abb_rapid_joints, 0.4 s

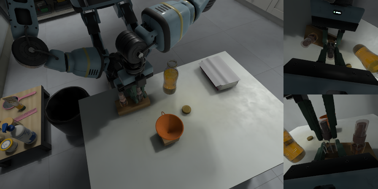R joints 90 17 -118 93 -40 -80 -62, 523 -19 47, 95 24 -21, 24 -97 0, 32. L joints 107 8 -90 82 67 -83 -95, 518 -21 92, -1 0 -100, -16 99 0, 23. Torso joints 164. Base. Camera 862 -95 565, -56 14 -82, 35 93 -8
T_ROB_R: MoveAbsJ [90.3,17.3,-117.7,93.1,-40.2,-80.3,-62.1], vmax, fine, tool0;
T_ROB_R: g_MoveTo 32.2;
T_ROB_L: MoveAbsJ [106.8,7.7,-89.9,81.8,66.7,-83.5,-95.3], vmax, fine, tool0;
T_ROB_L: g_MoveTo 22.9;
Set_torso [163.5];
Set_base [0.0,0.0,0.0];

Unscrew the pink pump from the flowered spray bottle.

T_ROB_R: MoveAbsJ [90.4,17.4,-117.7,93.4,-40.1,-80.4,-62.4], vmax, fine, tool0;
T_ROB_R: g_MoveTo 24.3;
T_ROB_L: MoveAbsJ [102.6,7.7,-84.4,82.1,61.9,-87.6,-48.6], vmax, fine, tool0;
T_ROB_L: g_MoveTo 13.0;
Set_base [-0.2,0.1,0.0];
